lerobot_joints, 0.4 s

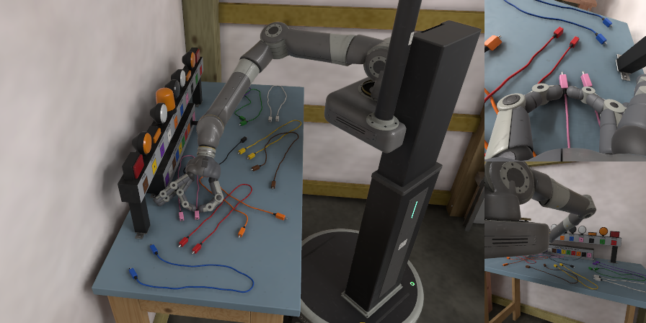R joints -14 89 60 92 -38 25 -1, 230 628 861, -50 58 -64, 66 74 16, 6, tips 0 -17 159, 30 124 157, 0 13 162, -30 122 159. Torso joints 865. Base. Camera -620 1118 1778, 63 -50 -60, -62 -78 0
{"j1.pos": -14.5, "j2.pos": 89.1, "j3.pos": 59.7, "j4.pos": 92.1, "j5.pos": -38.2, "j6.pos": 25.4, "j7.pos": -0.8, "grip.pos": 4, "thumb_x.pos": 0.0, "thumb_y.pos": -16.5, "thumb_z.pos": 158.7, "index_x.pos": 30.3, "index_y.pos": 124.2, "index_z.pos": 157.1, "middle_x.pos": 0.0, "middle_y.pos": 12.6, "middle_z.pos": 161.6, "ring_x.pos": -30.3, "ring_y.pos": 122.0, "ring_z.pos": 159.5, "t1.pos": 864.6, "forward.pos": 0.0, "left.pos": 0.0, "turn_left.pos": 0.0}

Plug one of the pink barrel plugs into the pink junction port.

{"j1.pos": -14.4, "j2.pos": 88.2, "j3.pos": 59.6, "j4.pos": 93.1, "j5.pos": -37.8, "j6.pos": 24.4, "j7.pos": 0.3, "grip.pos": 0, "thumb_x.pos": 0.0, "thumb_y.pos": -11.5, "thumb_z.pos": 155.7, "index_x.pos": 30.3, "index_y.pos": 115.2, "index_z.pos": 164.2, "middle_x.pos": 0.0, "middle_y.pos": 2.3, "middle_z.pos": 155.5, "ring_x.pos": -30.3, "ring_y.pos": 116.4, "ring_z.pos": 163.9, "t1.pos": 864.6, "forward.pos": 0.2, "left.pos": 0.0, "turn_left.pos": 0.0}
